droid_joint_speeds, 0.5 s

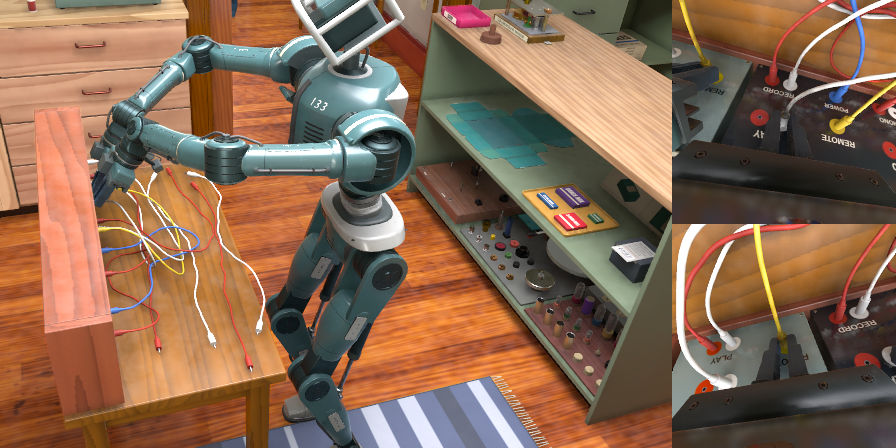R joints 84 44 -97 89 65 -58 54, 596 -217 964, 47 6 -88, -2 100 6, 11. L joints 93 -4 -105 65 -115 64 -100, 596 -90 1009, 57 -6 -82, 2 100 -6, 11. Torso joints 454. Base. Camera 618 1392 1979, -32 -75 -58, -94 34 7

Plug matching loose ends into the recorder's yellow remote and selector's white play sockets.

[-0.01, 0.01, 0.00, 0.01, 0.00, 0.00, 0.01, 1.00, 0.01, 0.01, 0.00, 0.05, 0.00, 0.01, 0.02, 1.00, 0.000, 0.000, 0.000, 0.000]
